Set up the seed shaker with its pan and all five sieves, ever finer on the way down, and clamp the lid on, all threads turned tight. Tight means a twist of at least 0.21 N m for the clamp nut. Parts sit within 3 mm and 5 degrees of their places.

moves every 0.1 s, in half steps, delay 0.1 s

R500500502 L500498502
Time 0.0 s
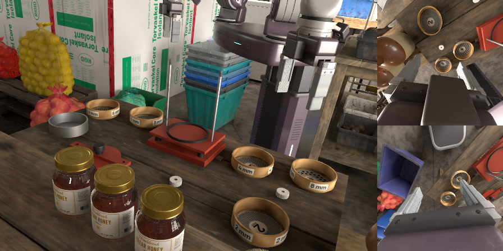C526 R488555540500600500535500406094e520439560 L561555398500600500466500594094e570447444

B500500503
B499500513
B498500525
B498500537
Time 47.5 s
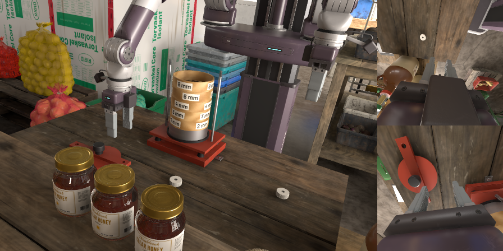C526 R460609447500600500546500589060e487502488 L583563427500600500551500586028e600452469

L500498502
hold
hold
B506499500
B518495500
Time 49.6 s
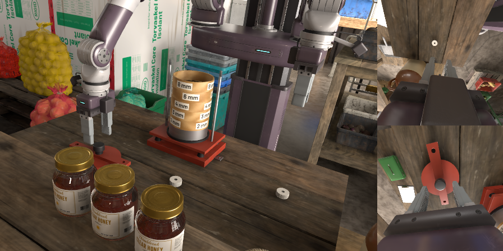C526 R447611434500600500545500589060e475504475 L570563414500600500551500586028e587452456

R504540500500498500500
R502534502
R502522502
R500510502500500500460
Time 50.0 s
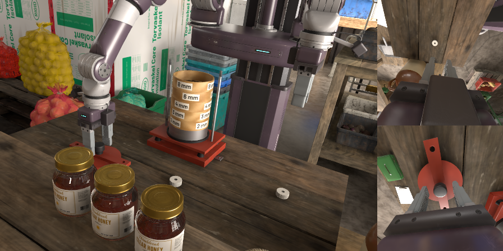C526 R448619434500600500545500589060e475511475 L570563414500600500551500586028e587452456

R500502500500500500460
R502500502500500500460
R502498502498500500469
hold
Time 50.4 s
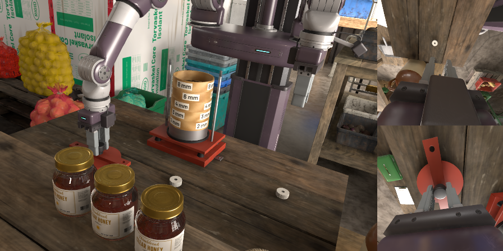C526 R448619434500600500545500590031e475511475 L570563414500600500551500586028e587452456

hold
R504474502
R512446505500502502500
R527418508
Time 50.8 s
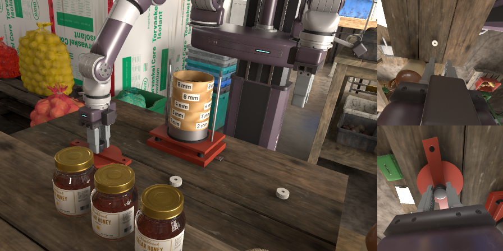C526 R449614434500600500545500589031e475505475 L570563414500600500551500586028e587452456

R543404513500502500500
R553396517
R557398516502502500500
R559398514502504500500
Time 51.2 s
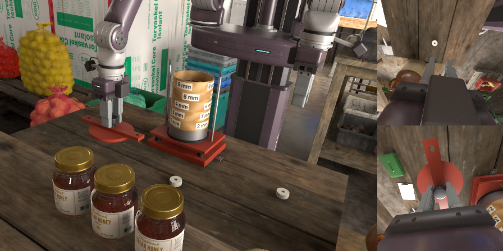C526 R459593437499600499547501588031e483482478 L570563414500600500551500586028e587452456

R559398512
R561400510502502498500
R563402510
R565404510500502498500
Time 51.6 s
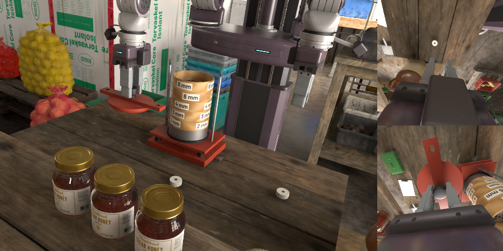C526 R472572439499600500548500588031e493464485 L570563414500600500551500586028e587452456

R571406513500504500500
R578422527
R585434541500502498500
R588456554500502498500
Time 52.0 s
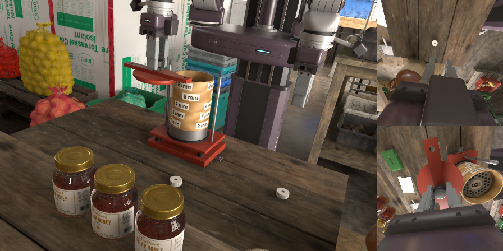C526 R489555445499600499550501586031e505450495 L570563414500600500551500586028e587452456

R586472567
R576486567502502498500
R566496562
R549504549502502498500
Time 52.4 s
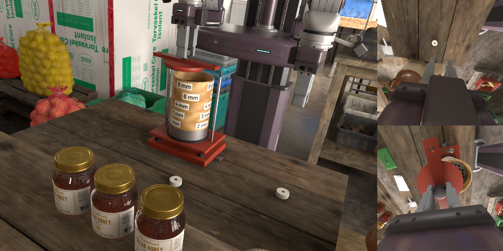C526 R505552457499600500551501586031e512444505 L571563414500600500551500586028e587452456

R534506534
R517502519500500500500
hold
hold
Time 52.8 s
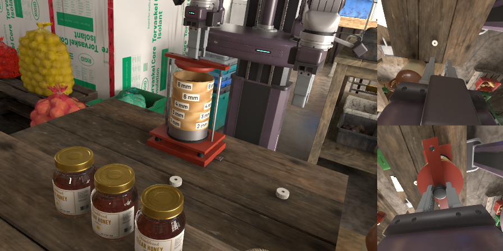C526 R511553463499600500552500585031e516443509 L570563414500600500551500586028e587452456

hold
R500498502
R498500500
R496502500
R498504502
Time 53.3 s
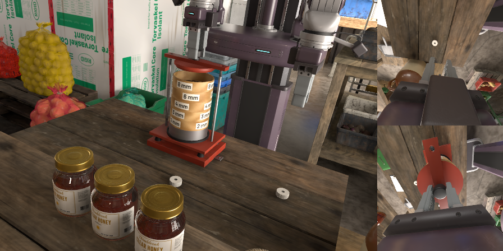C526 R510553463500600500552500585031e516443509 L570563414500600500551500586028e587452456

R500506502
R500506502
R500508502
R500508502
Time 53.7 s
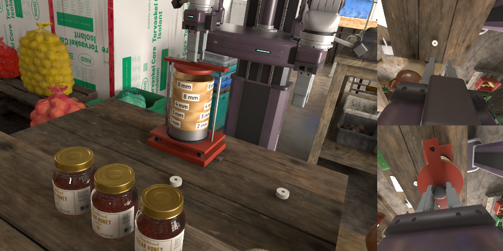C526 R510555463500600500552500585031e515444507 L570563414500600500551500586028e587452456

R500508502
R502510502
R504510500
R502498500
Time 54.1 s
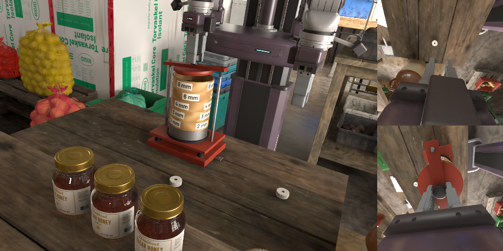C526 R510556463499600500552501585031e515444506 L570563415500600500551500586028e587452456

hold
hold
hold
hold
hold
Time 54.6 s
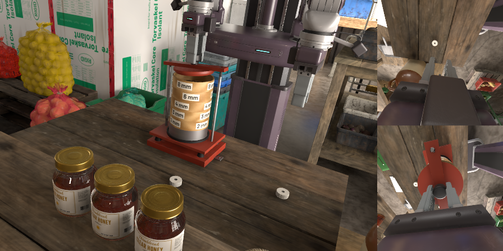C526 R510556463499600500552500585031e515444507 L570563414500600500551500586028e587452456

R504498500
hold
R506500500
R506504500
R506508500
R502498500500500500500
R504498500
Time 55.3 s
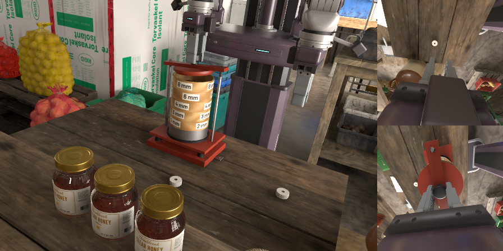C526 R510556463499600500552501585031e515444507 L570563415500600500551500586028e587452456

hold
hold
hold
hold
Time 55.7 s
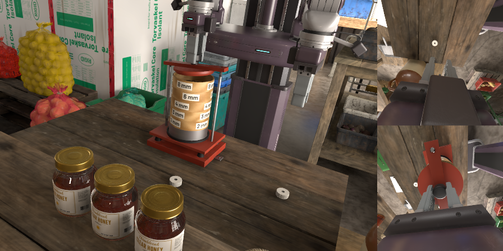C526 R510556463499600500552500585031e515444507 L570563414500600500551500586028e587452456

R506488500
R506478500
R506476500
R506478500
hold
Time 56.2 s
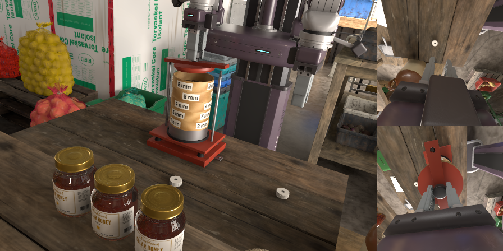C526 R510554463499600501552500585031e516443508 L570563414500600500551500586028e587452456

hold
R504494498
hold
hold
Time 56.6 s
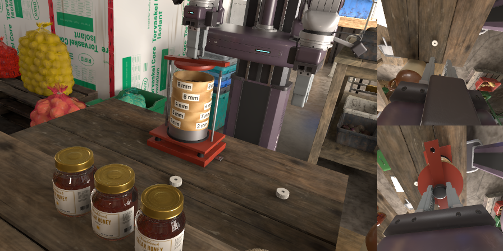C526 R510552463499600501552500585031e516443509 L570563414500600500551500586028e587452456

R502496502
R498498504
R496502504
R498504502
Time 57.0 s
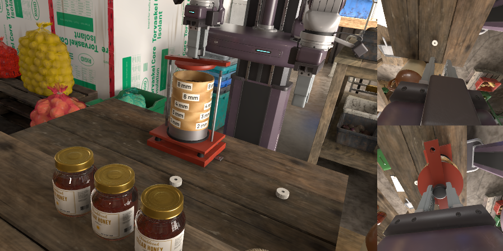C526 R510552462499600500552500585031e515443509 L571563414500600500551500586028e587452456

R500506502
R500508502
R500508502
R500506502
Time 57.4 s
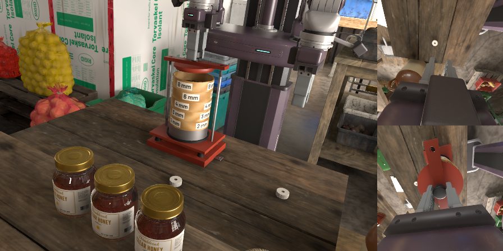C526 R510554462499600500552500585031e515443508 L570563414500600500551500586028e587452456

R502506502
R502506502
R502510502
R502510502
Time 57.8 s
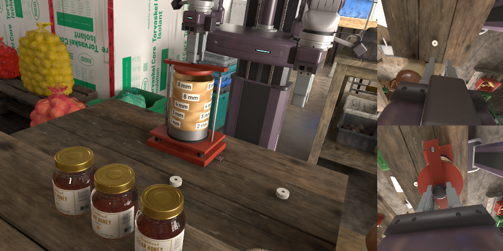C526 R510556462499600500552500585031e515444507 L570563414500600500551500586028e587452456

R502498500
hold
hold
hold
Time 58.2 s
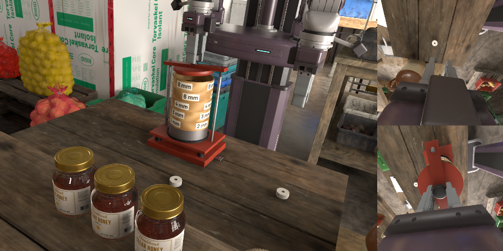C526 R510556463499600501552500585031e515444506 L570563414500600500551500586028e587452456

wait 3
R502498502
hold
R502500502
R502504502
R502508502
R502512502500500498500
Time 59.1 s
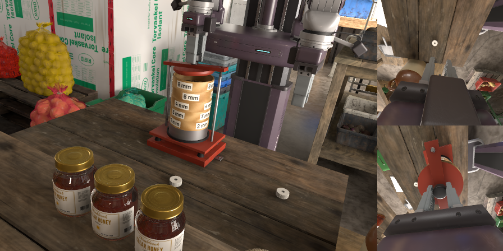C526 R510556463499600500552500585031e515444506 L570563414500600500551500586028e587452456

R500498502500500500500
R500498502500500500500
hold
hold
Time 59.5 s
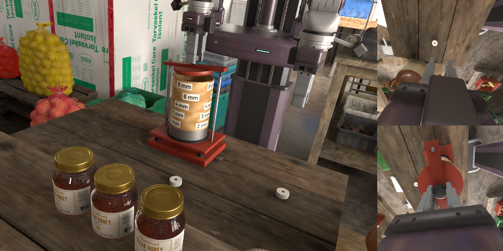C526 R509556462499600500552500585031e515444507 L570563414500600500551500586028e587452456

hold
hold
R502486504
R502474504
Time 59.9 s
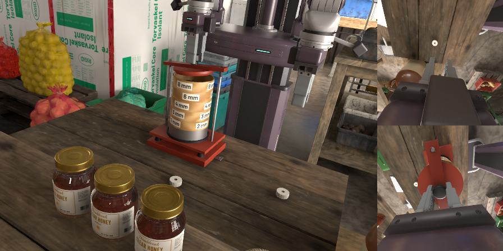C526 R509556463499600500552500585031e515444507 L570563414500600500551500586028e587452456

R500472504
R500478504
R498488504
R498494502
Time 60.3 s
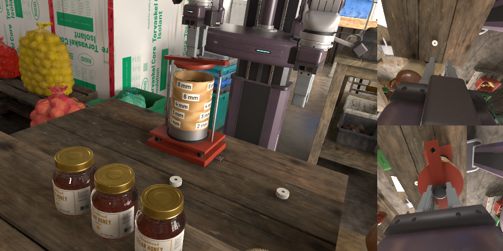C526 R510552463499600500552500585031e515442510 L570563414500600500551500586028e587452456

hold
hold
hold
R502500502
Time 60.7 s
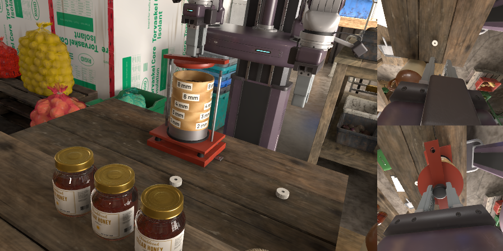C526 R509551463499600500552500585031e515442510 L570563414500600500551500586028e587452456

R500504502
R500508502
R500508502
R500508502
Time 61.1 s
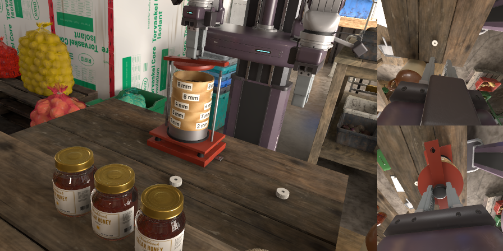C526 R509553463499600500552500585031e515443509 L570563414500600500551500586028e587452456

R500506502
R500506502
R502508502
R502508504
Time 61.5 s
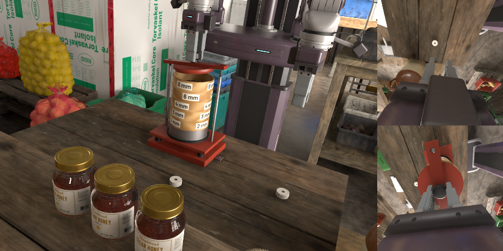C526 R509556463499600500552500585031e515444507 L570563414500600500551500586028e587452456

R500506504
R500506502
R500508502
R500510502
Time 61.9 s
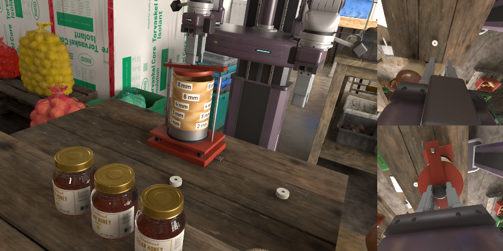C526 R509558463499600500552500585031e515445506 L570563414500600500551500586028e587452456

R502510502
R504510500
R504494500
hold
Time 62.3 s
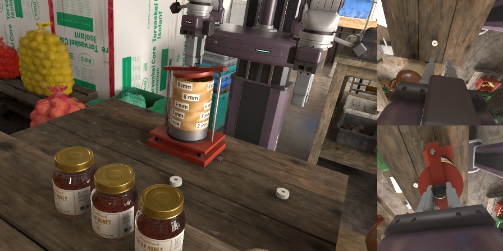C526 R509558463499600500552500585031e515445505 L570563415500600500551500586028e587452456

hold
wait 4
R504498498
R506500498
R506504496
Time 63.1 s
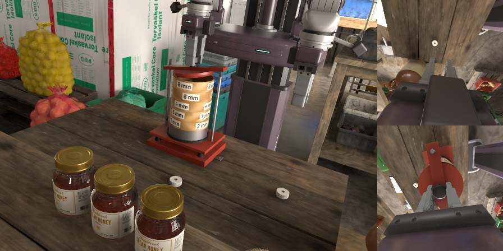C526 R509558463499600501552500585031e515445505 L570563415500600500551500586028e587452456

R506508496
R504498500
R504494498
hold
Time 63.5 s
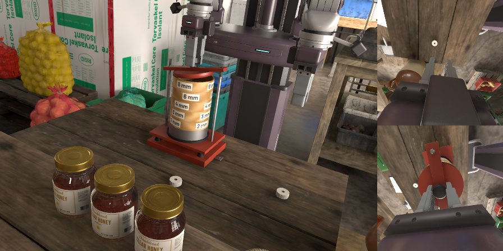C526 R509558463499600500552500585031e515445505 L570563414500600500551500586028e587452456

hold
hold
hold
R504480498
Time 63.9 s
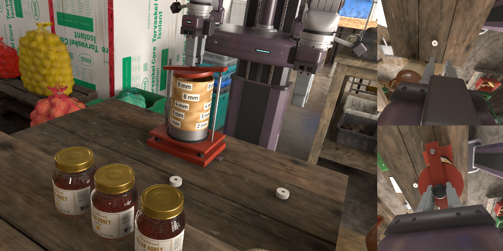C526 R509558463499600501552500585031e515445505 L570563414500600500551500586028e587452456

R504464498
R506462500
R506470500
R504480498
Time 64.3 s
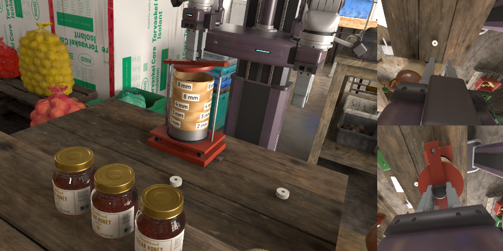C526 R509553463499600500552500585031e515442509 L570563414500600500551500586028e587452456

hold
hold
hold
hold
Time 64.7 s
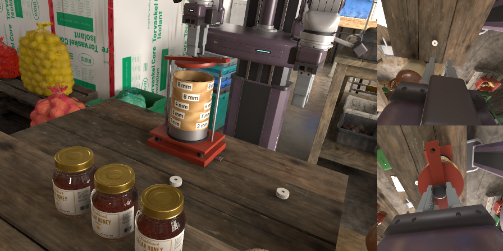C526 R510551462499600500552500585031e515442510 L570563414500600500551500586028e587452456

R498498506
R496500506
R496502506
R498502506
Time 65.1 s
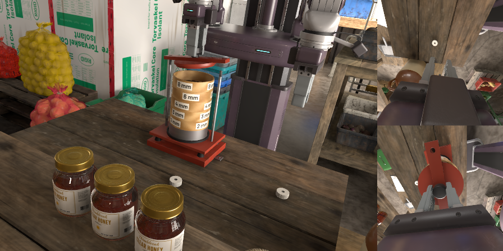C526 R509552463499600500552500585031e515442510 L570563414500600500551500586028e587452456

R500504506
R500506504
R500508502
R500508502
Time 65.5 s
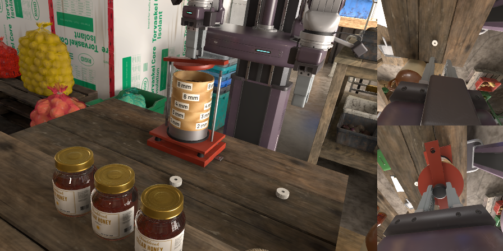C526 R509553463499600500552500585031e515443509 L570563414500600500551500586028e587452456

R500506502
R500506504
R500508504
R498508502
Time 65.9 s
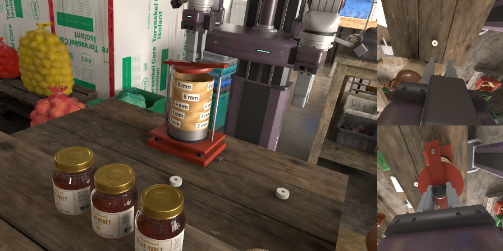C526 R509556463499600500552500585031e515444507 L570563414500600500551500586028e587452456

R498508502500502500500
R500508504
R500508504
R500508504
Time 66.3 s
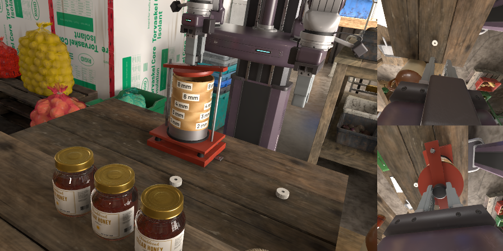C526 R509558463500600500553500585031e515445506 L570563414500600500551500586028e587452456

R500506502
R500498502
hold
hold
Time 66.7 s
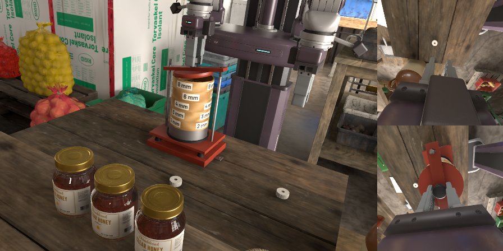C526 R509559463499600500553500585031e515445505 L571563414500600500551500586028e587452456

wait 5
R500496500
R500498500
R500504500
R500506500
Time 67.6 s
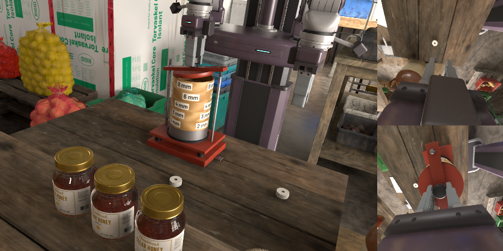C526 R509559463500600500553500585031e514445505 L570563414500600500551500586028e587452456

R500498502500500500500
hold
hold
hold
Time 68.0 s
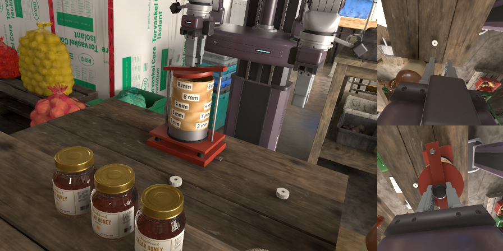C526 R509559463500600501552500585031e514445505 L570563414500600500551500586028e587452456

hold
hold
R500480502
R500464502
